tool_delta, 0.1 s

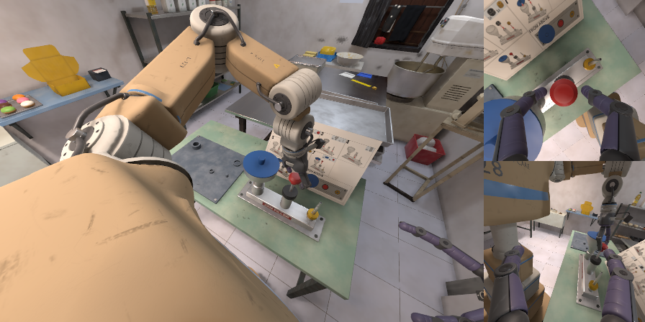R 308 342 58, -91 14 39, 36 -17 92, 126, tips 0 -74 146, 0 74 147. L 178 429 328, 28 95 11, 37 0 -93, 55, tips 0 36 145, 0 -36 146. Base. Head 54 47. Camera 1438, 0 73 69, 100 0 0

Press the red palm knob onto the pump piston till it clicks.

R500500500 L500500500500500500512t500506500i500494500
